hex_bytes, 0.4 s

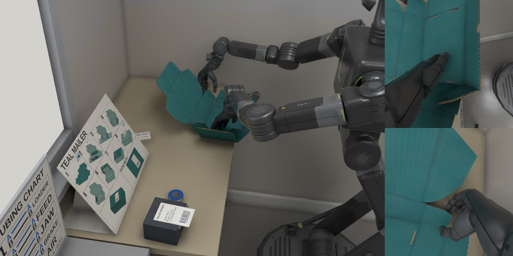R 87 1033 1735, 23 92 -31, -84 35 42, 41, tips 15 18 124, 21 73 125, 4 74 125, -12 75 121, -28 77 109. L 168 1048 1394, 13 93 -35, 32 -38 -87, 29, tips 55 -104 74, 27 -144 97, 5 -151 104, -18 -145 98, -39 -121 88. Base. Camera 1901, 0 59 81, 100 -1 0

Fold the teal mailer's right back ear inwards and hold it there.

80680086880C8017FE96E7FD81A8008008008008008008008008008008008008007FE806801800800800DA98008008008008008007F37EC7E9800800800800800800800800800
